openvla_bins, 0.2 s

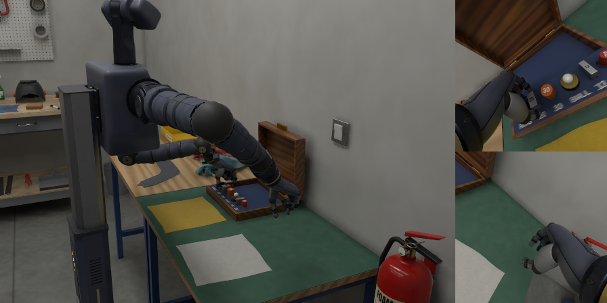R 172 192 1347, -1 95 31, 88 -14 46, 17, tips 15 24 124, 15 69 125, 7 43 74, -10 40 66, -21 39 59. L -5 152 1865, -1 96 29, -90 12 -41, 28, tips 15 -18 124, 15 -76 125, 7 -45 70, -10 -41 62, -21 -40 56. Camera 1607, 1 -95 -31

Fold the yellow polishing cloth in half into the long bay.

128 128 128 128 128 128 44 128 128 128 128 128 128 128 128 128 128 128 128 128 128 128 128 123 126 128 128 128 72 128 128 128 128 128 128 128 129 129 128 128 129 128 128 129
